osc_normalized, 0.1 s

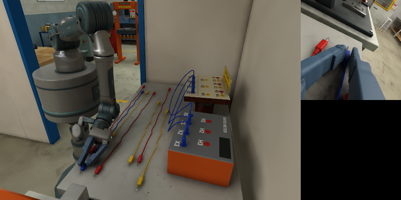R 243 -534 20, -24 -90 -36, -97 20 16, 12. Base. Camera 503 -1032 532, -2 89 -46, 100 1 -2

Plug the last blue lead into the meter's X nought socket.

[0.000, 0.000, 0.000, 0.000, 0.000, 0.000, 1.00, 0.000, 0.000, 0.000]
